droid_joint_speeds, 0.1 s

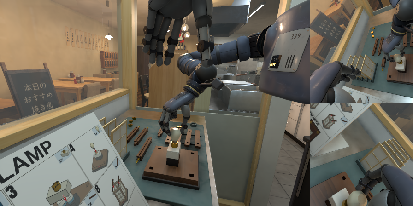R joints 75 25 -98 122 34 -81 86, 434 6 155, -1 1 -100, 96 29 0, 32, tips 15 23 124, 23 70 125, 6 69 126, -10 42 57, -22 41 52. L joints 62 60 -32 116 98 -90 -9, 450 230 387, 0 0 -100, -50 87 0, 96, tips 15 12 123, 21 -106 124, 4 -106 125, -13 -107 122, -28 -104 102. Torso joints 764. Base. Camera 482 520 380, 4 -97 -24, -100 -5 2

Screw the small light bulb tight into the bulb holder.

[-0.16, -0.34, 0.12, -0.17, 0.01, -0.83, 0.85, 0.82, 0.000, 0.000, 0.000, 0.000, 0.000, 0.000, 0.000, 0.000, 0.000, 0.000, 0.000, 0.000, 0.000, 0.000, 0.000, -0.01, 0.00, 0.00, 0.01, -0.01, 0.01, 0.01, 0.00, 0.000, 0.000, 0.000, 0.000, 0.000, 0.000, 0.000, 0.000, 0.000, 0.000, 0.000, 0.000, 0.000, 0.000, 0.000, 0.005, 0.000, 0.000, 0.00]
